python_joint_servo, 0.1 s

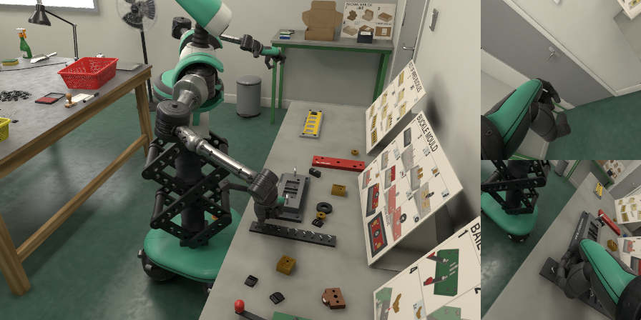R joints 98 110 -103 71 126 -90 -115, 220 -644 10, -1 -7 -100, 32 94 -7, 0, tips 18 40 106, 19 52 108, 6 44 74, -10 40 66, -22 39 59. L joints 79 117 -80 133 37 -34 51, 441 468 129, 37 24 -90, -92 -4 -39, 14, tips 17 -27 106, 17 -67 108, 6 -44 74, -10 -40 66, -21 -39 60. Torso joints 222. Base. Camera 92 -1482 731, 7 86 -51, 100 -8 -1
right.servo_j([1.703, 1.927, -1.797, 1.236, 2.193, -1.569, -2.013])
right.gripper.move(0.000)
right.move_thumb(0.018, 0.040, 0.106)
right.move_index(0.019, 0.052, 0.108)
right.move_middle(0.006, 0.044, 0.074)
right.move_ring(-0.010, 0.040, 0.066)
right.move_little(-0.022, 0.039, 0.059)
left.servo_j([1.386, 2.042, -1.396, 2.319, 0.654, -0.589, 0.897])
left.gripper.move(0.014)
left.move_thumb(0.017, -0.027, 0.106)
left.move_index(0.017, -0.067, 0.108)
left.move_middle(0.006, -0.044, 0.074)
left.move_ring(-0.010, -0.040, 0.066)
left.move_little(-0.021, -0.039, 0.060)
torso.move(0.222)
base.move(0.000, 0.000, 0.000)

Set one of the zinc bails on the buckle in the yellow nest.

right.move_thumb(0.018, 0.043, 0.105)
right.move_index(0.020, 0.048, 0.106)
right.move_middle(0.006, 0.044, 0.071)
right.move_ring(-0.010, 0.040, 0.064)
right.move_little(-0.021, 0.039, 0.057)
